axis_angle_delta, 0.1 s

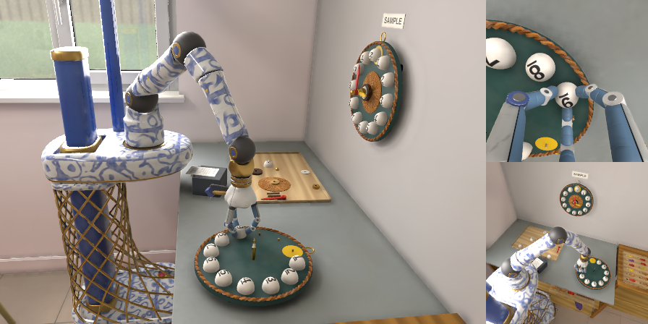R 373 -389 56, 0 0 -100, 68 73 0, 31, tips 0 -24 146, 20 12 145, -20 12 146. Base. Camera 259 -1326 660, 11 92 -38, 99 -11 3

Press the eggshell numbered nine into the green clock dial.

position: 0.0 0.0 -0.8; rotation: -0.84 -0.47 -0.26 0.1; gripper: 1.5; thumb: 0.0 1.7 -0.8; index: -2.1 -1.3 -1.2; middle: 2.2 -1.2 -1.3
base: 0.0 0.0 0.0
